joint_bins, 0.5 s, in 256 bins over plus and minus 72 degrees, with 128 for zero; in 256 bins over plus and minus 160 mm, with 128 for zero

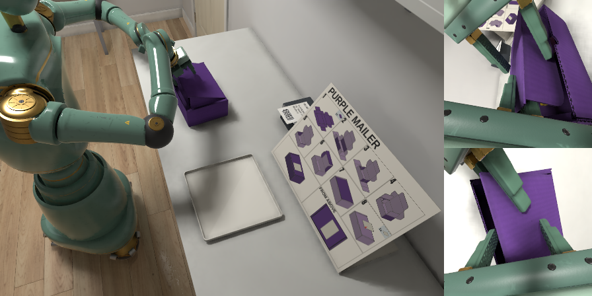R joints 90 21 -71 106 94 -104 16, 545 3 114, 38 29 -88, 91 5 41, 69. L joints 75 51 -76 120 44 -26 -35, 551 49 116, 55 -78 -30, -36 10 -93, 9. Torso joints 224. Base. Camera 393 -888 828, 20 59 -79, 95 -32 0

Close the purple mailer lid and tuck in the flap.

128 128 128 128 128 128 128 157 126 128 131 128 126 128 130 10 128 128 128 128
